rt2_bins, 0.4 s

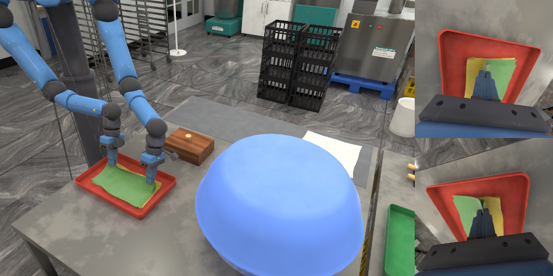R 508 141 50, 31 -17 -94, -64 70 -33, 3. L 664 282 47, 22 -24 -94, 64 -70 33, 2. Base. Camera 1524 254 846, -78 24 -58, 29 96 1

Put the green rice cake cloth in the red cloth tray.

0 120 135 120 133 119 131 255 121 135 119 127 126 128 255 128 128 128
